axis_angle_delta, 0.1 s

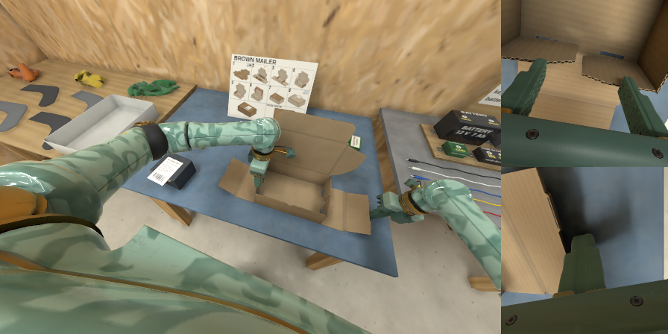R 491 -293 20, -1 28 -96, 4 -96 -28, 0. L 463 120 84, 1 0 -100, -100 -5 -1, 73. Base. Camera 128 27 599, 55 22 -80, 37 -93 0

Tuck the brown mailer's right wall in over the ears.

right position: 0.1 0.4 0.4; rotation: 0.13 -0.82 0.56 0.1
left position: 0.0 0.1 -0.7; rotation: 0.72 -0.05 0.70 0.2; gripper: 7.4
